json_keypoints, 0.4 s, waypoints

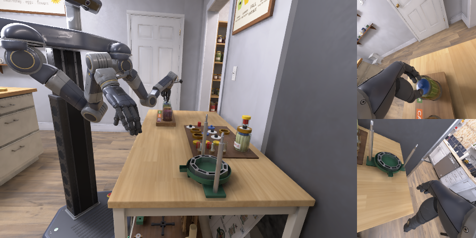R 475 -77 209, 0 0 -100, 100 0 0, 96, tips 15 -12 123, 21 106 124, 4 106 125, -13 107 122, -28 104 102. L 19 729 144, 0 0 -100, 90 -44 0, 22, tips 15 -27 124, 25 -64 126, 6 -64 125, -10 -42 57, -22 -41 52. Base. Camera 927 -436 406, -53 80 -28, 82 56 5
{"right": {"points": [475.1, -76.6, 328.7, 416.8, -76.8, 208.9, 532.8, -76.8, 208.6], "thumb": [14.9, -12.0, 123.1], "index": [21.1, 105.6, 124.2], "middle": [3.9, 106.3, 125.3], "ring": [-12.5, 106.7, 121.6], "little": [-28.2, 104.4, 102.2]}, "left": {"points": [18.3, 729.5, 264.2, 37.7, 719.7, 144.3, -0.3, 738.3, 144.1], "thumb": [14.9, -26.6, 124.4], "index": [24.9, -64.1, 125.9], "middle": [6.4, -63.8, 125.4], "ring": [-9.9, -42.2, 57.1], "little": [-22.2, -41.4, 51.6]}, "base": [0.0, 0.0, 0.000]}

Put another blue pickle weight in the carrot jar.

{"right": {"points": [475.2, -76.8, 328.8, 416.8, -77.0, 209.0, 532.8, -77.0, 208.6]}, "left": {"points": [66.5, 709.1, 283.1, 86.9, 695.3, 163.1, 46.6, 722.6, 163.0], "thumb": [14.9, -25.0, 124.4], "index": [23.9, -68.8, 125.0], "middle": [6.4, -68.7, 125.2], "ring": [-9.9, -40.6, 62.2], "little": [-21.2, -39.9, 56.7]}, "base": [-0.1, -0.1, 0.000]}
